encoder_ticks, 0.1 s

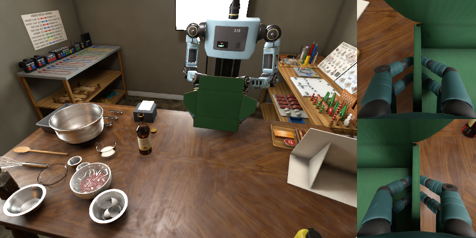R joints 3 4 -23 107 -8 -70 110, 526 -114 973, 64 5 -76, 9 -100 1, 3, tips 19 -10 129, 19 9 129, -19 9 129, -19 -11 127. L joints 6 13 -33 110 -11 -76 131, 507 117 972, 64 4 -77, 7 -100 1, 6, tips 19 12 129, 19 -10 128, -19 -10 128, -19 11 128. Torso joints 857. Base. Camera 1423 59 1581, -79 -24 -56, -29 96 -1
2085,2097,1787,3268,1956,1246,3296,3,19,-10,129,19,9,129,-19,9,129,-19,-11,127,2119,2197,1669,3294,1927,1181,3537,6,19,12,129,19,-10,128,-19,-10,128,-19,11,128,857,0,0,2048

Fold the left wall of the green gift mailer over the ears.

2075,2093,1785,3262,1941,1256,3310,0,18,7,121,19,-14,115,-19,-15,114,-19,6,118,2118,2201,1668,3282,1933,1200,3532,0,19,9,127,19,-5,126,-19,-5,126,-19,5,125,857,0,0,2048
